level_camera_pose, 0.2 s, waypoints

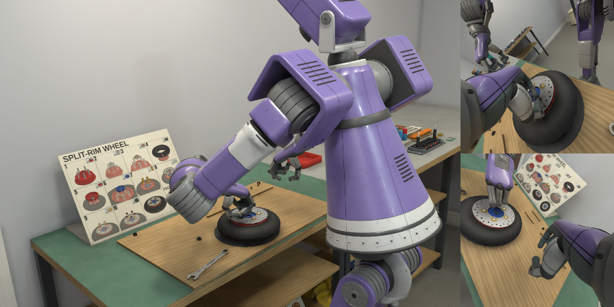R 157 587 1476, 0 100 0, -96 0 27, 12, tips 18 27 106, 17 66 108, 6 43 74, -10 40 66. L 4 642 1330, 10 99 10, -93 13 -34, 2, tips 18 -34 107, 18 -58 108, 6 -43 74, -10 -40 66. Base. Camera 709, -1 31 95, 100 5 0
R539647619500600500404500527012t500500500i500500500m500500500r500500500 L501660583510599510407513466002t500500500i500500500m500500500r500500500 B500500500

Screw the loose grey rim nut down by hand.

L501660583510599510402512485001t500502499i500501499
